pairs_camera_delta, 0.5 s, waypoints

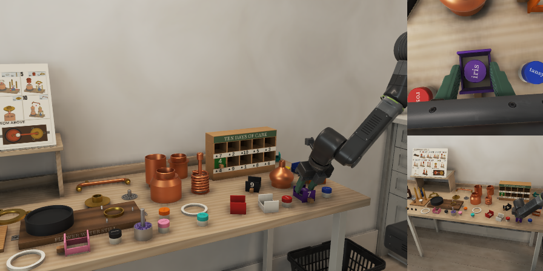R 351 184 1246, -15 73 67, 95 -7 30, 42. Base. Camera 506, 0 -97 -23

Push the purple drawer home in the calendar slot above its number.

position x=+14 y=-1 z=-44 rotation rx=-0.6 ry=+0.0 rz=+0.0 grip=-12 | base forward=+0 left=+0 turn_left=+0.0
